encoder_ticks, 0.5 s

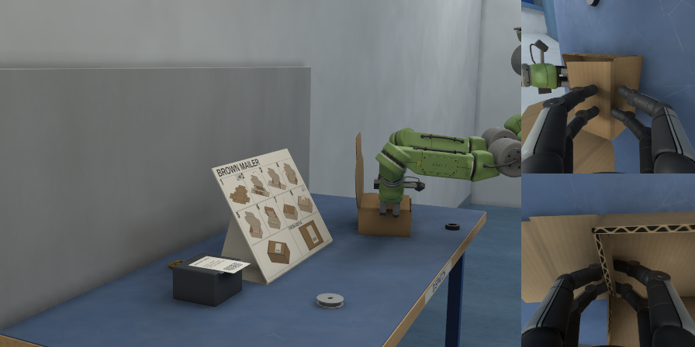R joints -11 -15 56 56 30 -104 -46, 523 -123 857, 20 -1 -98, 1 100 -1, 0, tips 17 -1 141, 18 13 141, -18 8 145, -18 -6 143. L joints 11 -7 53 50 92 -126 -51, 507 100 931, 2 -73 -68, 4 68 -73, 28, tips 18 21 147, 18 -23 147, -18 -21 146, -18 12 144. Torso joints 781. Base. Camera 498 2014 1350, 20 -96 -17, -98 -21 0
1923,1877,2685,2686,2387,870,1526,0,17,-1,141,18,13,141,-18,8,145,-18,-6,143,2177,1969,2646,2617,3091,613,1465,28,18,21,147,18,-23,147,-18,-21,146,-18,12,144,781,0,0,2048

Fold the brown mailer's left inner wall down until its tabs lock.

1919,1878,2664,2680,2375,898,1520,0,18,11,136,18,3,139,-18,-1,140,-18,4,138,2103,1939,2671,2676,2934,629,1517,13,18,21,147,18,-18,146,-18,-22,147,-18,46,150,779,0,0,2048
